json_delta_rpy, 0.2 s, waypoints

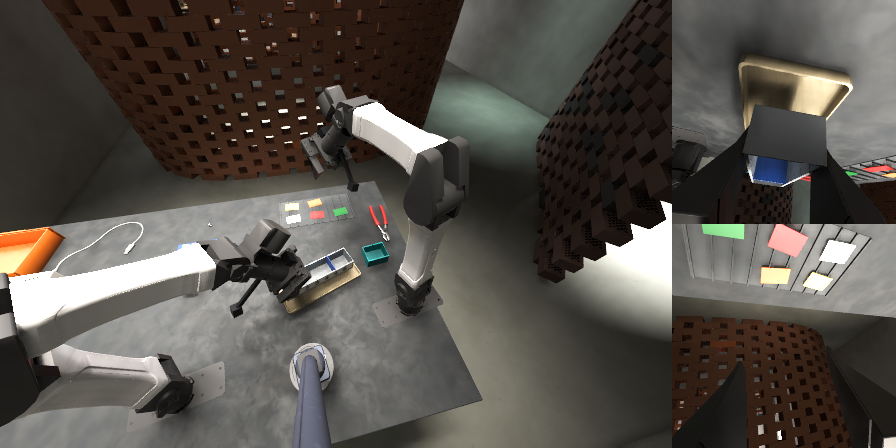R 465 -194 200, 56 25 -79, -36 93 4, 75. L 197 1 64, 9 -52 -85, 99 17 0, 56. Camera -88 -26 641, 60 -22 -77, -34 -94 0

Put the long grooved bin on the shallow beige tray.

{"right": {"position": {"x": -0.3, "y": 0.2, "z": -0.1}, "rotation": {"roll": 0.0, "pitch": 0.0, "yaw": 0.1}}, "left": {"position": {"x": 0.3, "y": -0.7, "z": -1.2}, "rotation": {"roll": -0.3, "pitch": -0.2, "yaw": -0.1}, "grip": 0.61}}
